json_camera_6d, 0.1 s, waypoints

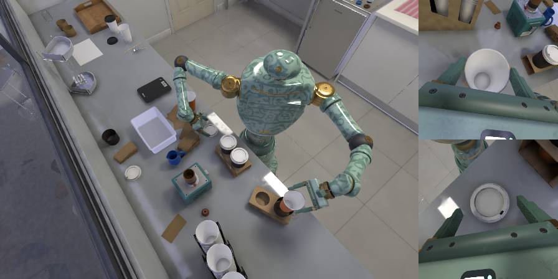R -14 -79 1365, 61 34 72, 10 86 -49, 110. L 370 261 927, -73 42 54, -13 -86 49, 88. Base. Camera 1199, -5 -49 -87
{"right": {"position": [-0.014, -0.079, 1.365], "rotation": [0.787, -0.373, -0.490, 0.104, 0.865, -0.491], "gripper": 0.110}, "left": {"position": [0.370, 0.261, 0.927], "rotation": [-0.672, -0.287, -0.683, -0.130, -0.862, 0.490], "gripper": 0.088}, "base": [0.000, 0.000, 0.000]}

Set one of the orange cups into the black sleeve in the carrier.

{"right": {"position": [-0.014, -0.079, 1.365], "rotation": [0.789, -0.371, -0.490, 0.101, 0.865, -0.492], "gripper": 0.110}, "left": {"position": [0.372, 0.305, 1.006], "rotation": [-0.674, -0.289, -0.680, -0.127, -0.861, 0.493], "gripper": 0.088}, "base": [0.000, 0.000, 0.000]}
